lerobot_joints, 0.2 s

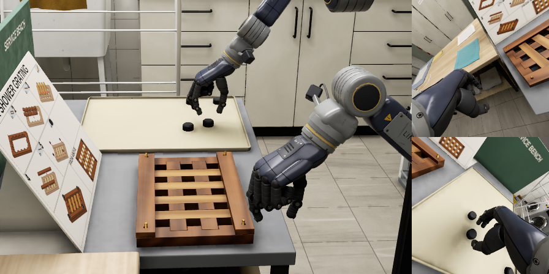R joints 91 99 -133 117 25 -26 79, 368 -383 932, 0 0 -100, 99 -14 0, 39, tips 15 20 125, 24 74 126, 6 74 125, -10 40 66, -21 39 60. L joints 79 34 -63 122 36 -94 6, 420 310 1023, 0 0 -100, -100 0 0, 25, tips 14 -19 125, 15 -75 126, 7 -44 74, -10 -40 66, -21 -39 60. Torso joints 657. Base. Camera 733 1140 1545, -21 -89 -41, -98 22 2
{"right_j1.pos": 91.0, "right_j2.pos": 98.7, "right_j3.pos": -132.5, "right_j4.pos": 117.1, "right_j5.pos": 24.7, "right_j6.pos": -26.4, "right_j7.pos": 78.8, "right_grip.pos": 41, "right_thumb_x.pos": 15.1, "right_thumb_y.pos": 20.0, "right_thumb_z.pos": 124.7, "right_index_x.pos": 23.7, "right_index_y.pos": 73.8, "right_index_z.pos": 125.7, "right_middle_x.pos": 6.2, "right_middle_y.pos": 74.3, "right_middle_z.pos": 125.4, "right_ring_x.pos": -9.8, "right_ring_y.pos": 39.9, "right_ring_z.pos": 65.8, "right_little_x.pos": -20.9, "right_little_y.pos": 39.4, "right_little_z.pos": 59.5, "left_j1.pos": 79.4, "left_j2.pos": 33.8, "left_j3.pos": -62.7, "left_j4.pos": 121.7, "left_j5.pos": 36.0, "left_j6.pos": -94.1, "left_j7.pos": 6.1, "left_grip.pos": 26, "left_thumb_x.pos": 14.4, "left_thumb_y.pos": -19.5, "left_thumb_z.pos": 124.8, "left_index_x.pos": 14.8, "left_index_y.pos": -74.8, "left_index_z.pos": 125.8, "left_middle_x.pos": 6.6, "left_middle_y.pos": -43.7, "left_middle_z.pos": 73.9, "left_ring_x.pos": -9.7, "left_ring_y.pos": -40.0, "left_ring_z.pos": 66.0, "left_little_x.pos": -21.4, "left_little_y.pos": -38.8, "left_little_z.pos": 59.7, "t1.pos": 657.0, "forward.pos": 0.0, "left.pos": 0.0, "turn_left.pos": 0.0}

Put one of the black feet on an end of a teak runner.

{"right_j1.pos": 91.0, "right_j2.pos": 98.6, "right_j3.pos": -132.4, "right_j4.pos": 117.3, "right_j5.pos": 24.6, "right_j6.pos": -26.7, "right_j7.pos": 78.9, "right_grip.pos": 41, "right_thumb_x.pos": 15.1, "right_thumb_y.pos": 20.0, "right_thumb_z.pos": 124.9, "right_index_x.pos": 23.7, "right_index_y.pos": 73.5, "right_index_z.pos": 126.0, "right_middle_x.pos": 6.2, "right_middle_y.pos": 74.2, "right_middle_z.pos": 125.4, "right_ring_x.pos": -9.8, "right_ring_y.pos": 40.1, "right_ring_z.pos": 65.4, "right_little_x.pos": -20.6, "right_little_y.pos": 39.4, "right_little_z.pos": 59.7, "left_j1.pos": 79.4, "left_j2.pos": 33.8, "left_j3.pos": -62.7, "left_j4.pos": 121.7, "left_j5.pos": 36.0, "left_j6.pos": -94.1, "left_j7.pos": 6.1, "left_grip.pos": 26, "left_thumb_x.pos": 14.5, "left_thumb_y.pos": -20.3, "left_thumb_z.pos": 124.9, "left_index_x.pos": 14.7, "left_index_y.pos": -74.7, "left_index_z.pos": 125.8, "left_middle_x.pos": 6.6, "left_middle_y.pos": -43.5, "left_middle_z.pos": 74.0, "left_ring_x.pos": -9.8, "left_ring_y.pos": -39.9, "left_ring_z.pos": 65.9, "left_little_x.pos": -20.9, "left_little_y.pos": -38.6, "left_little_z.pos": 59.5, "t1.pos": 657.0, "forward.pos": -0.1, "left.pos": 0.0, "turn_left.pos": 0.0}
